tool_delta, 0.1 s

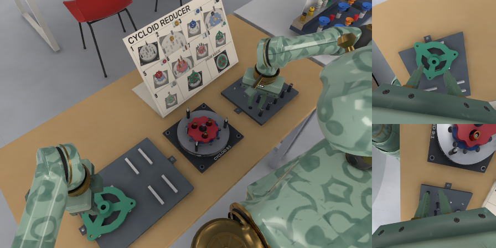R 214 655 518, -1 100 1, -91 -1 42, 23. L -246 637 198, -1 100 0, -20 -1 98, 50. Base. Camera 754, -2 83 56, 100 2 0

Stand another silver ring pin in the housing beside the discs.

R478475515501500499500 L500500500500500500500 B500500500
